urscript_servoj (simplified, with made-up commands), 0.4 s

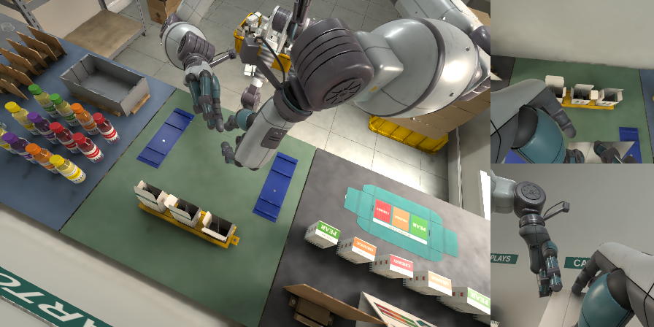R joints 54 28 -32 117 8 -26 52, 778 8 280, 64 64 -43, 56 0 83, 39, tips 22 16 153, 21 95 154, 9 55 83. L joints 115 37 -77 85 93 -81 82, 810 59 300, -36 -59 -72, -77 -26 59, 9, tips 21 -37 153, 23 -80 155, 9 -54 93. Torso joints 451. Base. Camera 1068 157 711, -46 -9 -88, -41 91 12
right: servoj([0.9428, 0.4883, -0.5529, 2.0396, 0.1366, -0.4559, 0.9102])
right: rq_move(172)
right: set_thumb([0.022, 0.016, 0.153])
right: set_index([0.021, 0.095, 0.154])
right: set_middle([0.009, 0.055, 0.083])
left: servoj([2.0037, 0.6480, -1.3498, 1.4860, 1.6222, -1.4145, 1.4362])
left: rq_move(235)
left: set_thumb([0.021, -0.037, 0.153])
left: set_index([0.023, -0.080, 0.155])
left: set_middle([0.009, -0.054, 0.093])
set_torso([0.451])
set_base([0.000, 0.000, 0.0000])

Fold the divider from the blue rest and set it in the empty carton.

right: rq_move(205)
right: set_thumb([0.022, 0.020, 0.153])
right: set_index([0.022, 0.090, 0.155])
right: set_middle([0.009, 0.054, 0.084])
left: servoj([2.0023, 0.6470, -1.3497, 1.4861, 1.6217, -1.4130, 1.4365])
left: rq_move(249)
left: set_thumb([0.021, -0.042, 0.153])
left: set_index([0.023, -0.076, 0.155])
